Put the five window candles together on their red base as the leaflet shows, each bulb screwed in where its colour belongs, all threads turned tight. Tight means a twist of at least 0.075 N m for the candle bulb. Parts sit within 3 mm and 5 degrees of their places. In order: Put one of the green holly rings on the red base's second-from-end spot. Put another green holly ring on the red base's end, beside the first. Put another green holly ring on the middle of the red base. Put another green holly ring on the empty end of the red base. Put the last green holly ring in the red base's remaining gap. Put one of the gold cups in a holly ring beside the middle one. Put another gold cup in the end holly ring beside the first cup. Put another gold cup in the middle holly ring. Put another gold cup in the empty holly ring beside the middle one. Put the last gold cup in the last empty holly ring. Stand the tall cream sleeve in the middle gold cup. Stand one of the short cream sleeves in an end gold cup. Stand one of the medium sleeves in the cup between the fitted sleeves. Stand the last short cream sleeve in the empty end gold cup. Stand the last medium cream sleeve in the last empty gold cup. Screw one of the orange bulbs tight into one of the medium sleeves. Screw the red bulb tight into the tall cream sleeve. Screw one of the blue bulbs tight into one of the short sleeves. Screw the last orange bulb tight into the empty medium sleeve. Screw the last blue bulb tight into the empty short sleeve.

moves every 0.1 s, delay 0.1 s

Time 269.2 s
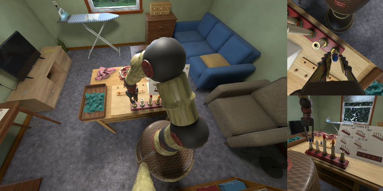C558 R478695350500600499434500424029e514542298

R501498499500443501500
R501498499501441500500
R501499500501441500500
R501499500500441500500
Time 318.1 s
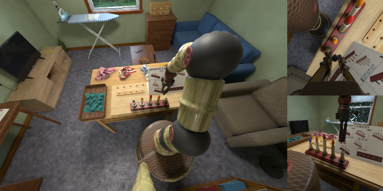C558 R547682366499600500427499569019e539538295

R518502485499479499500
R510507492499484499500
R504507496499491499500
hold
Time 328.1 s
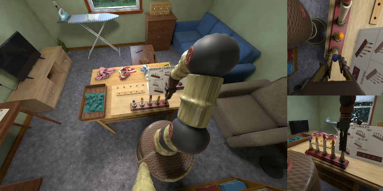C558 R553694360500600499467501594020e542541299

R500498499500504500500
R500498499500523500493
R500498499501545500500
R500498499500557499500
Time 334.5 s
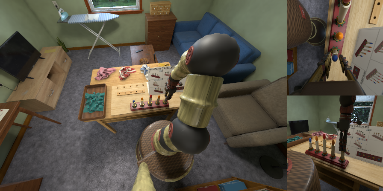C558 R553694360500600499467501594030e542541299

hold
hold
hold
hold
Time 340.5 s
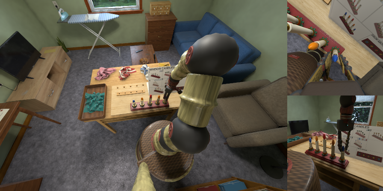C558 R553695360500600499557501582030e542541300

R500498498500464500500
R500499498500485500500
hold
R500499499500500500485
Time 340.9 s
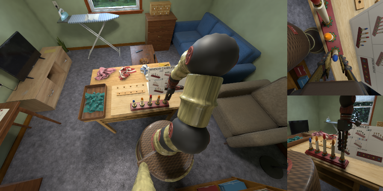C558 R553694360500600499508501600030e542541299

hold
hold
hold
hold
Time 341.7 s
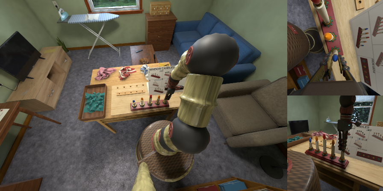C558 R553695360500600499508501600020e542541300

hold
hold
R500498499500523500504
R500498499500546500500
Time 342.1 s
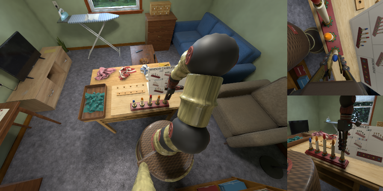C558 R553695360500600499508501600020e542541300

R500498499500559500500
R500498499500559500500
R500499499500559499500
R500499499500559499500
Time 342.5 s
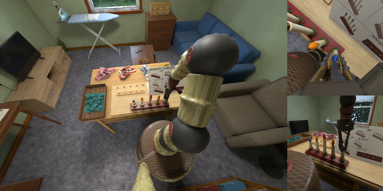C558 R553695360500600499572501570020e542541300

R499499499500560500500
R500499499501560500500
R499499499501559500500
R499499499501559500500
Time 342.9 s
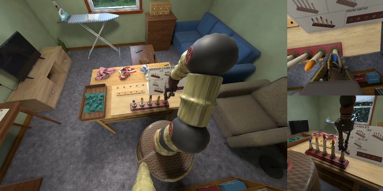C558 R553695360500600499600500494020e542541300

R499499499500559500500
R499499499500559500500
R499499499500559500500
R499499499501560500500
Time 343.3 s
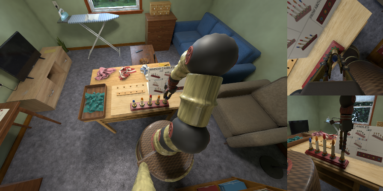C558 R553695360500600499563499422020e542541300

R499499499501560500500
R499499500500559500500
R499499500500559500500
R500499500500560500500
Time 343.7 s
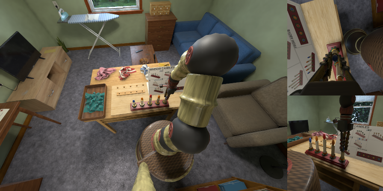C558 R553695360500600499485499401021e542541300

R500499499501560500500
R500499499501560499500
R500499499501560499500
R500499500500557500500
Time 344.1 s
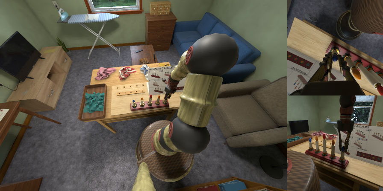C558 R553695360500600499417499445021e542541300

R500499499500537500500
R500499499500516500500
R500499499
hold
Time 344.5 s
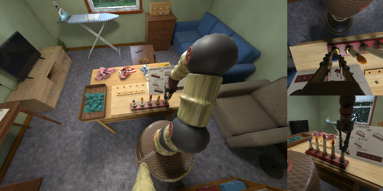C558 R553695360500600499400500495020e542541300

hold
R500499499500500500514
hold
hold
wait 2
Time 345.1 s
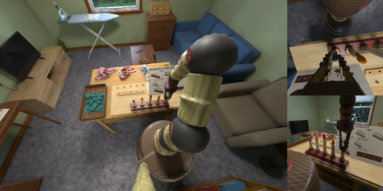C558 R553695360500600499400500495022e542541300

hold
hold
hold
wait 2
R500488499500500500526
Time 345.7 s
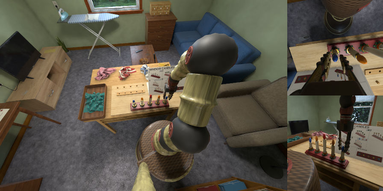C558 R553695360500600499400500495034e542541300

R500477499
R500463499501500500500
R499455498
R499450498
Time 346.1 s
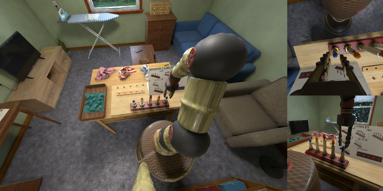C558 R554685360500600500400500495039e541538294

R500450499
R500454500
R500460500
R500470499
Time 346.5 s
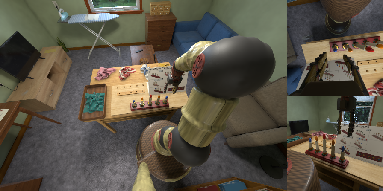C558 R553666360500600500400500495060e539533281

R500478499
R500488499
hold
hold
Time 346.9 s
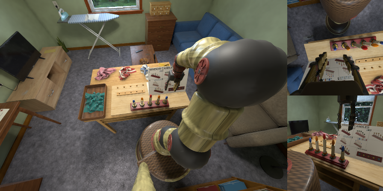C558 R553659361500600500400500495060e538531275

hold
hold
hold
hold
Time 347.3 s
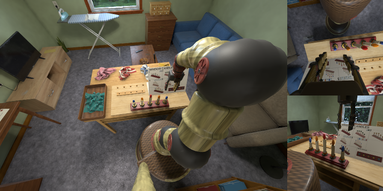C558 R553659360500600499400500495060e538531276

hold
hold
hold
hold
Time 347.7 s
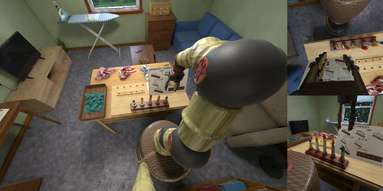C558 R553659360500600499400500495060e538531276

done
